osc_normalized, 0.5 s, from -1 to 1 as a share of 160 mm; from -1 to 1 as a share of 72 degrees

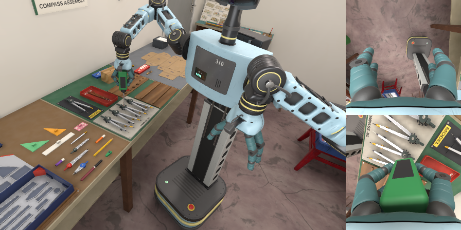R 281 -398 168, 1 2 -100, 74 -68 -1, 36, tips 19 -24 130, 19 27 131, -19 12 128, -19 -18 129. L 369 289 332, 0 0 -100, 0 -100 0, 112, tips 19 66 131, 19 -66 131, -19 -66 131, -19 66 131. Base. Camera 786 421 731, -59 -52 -62, -72 68 11

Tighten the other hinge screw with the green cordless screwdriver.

[-0.003, 0.007, -0.053, 0.000, 0.000, 0.000, 0.63, 0.000, 0.000, 0.000, 0.000, 0.000, 0.000, 0.000, 0.000, 0.000, 0.000, 0.000, 0.000, -0.004, 0.006, 0.000, 0.000, 0.000, 0.000, -1.00, 0.000, 0.000, 0.000, 0.000, 0.000, 0.000, 0.000, 0.000, 0.000, 0.000, 0.000, 0.000, 0.000, 0.000, 0.000]
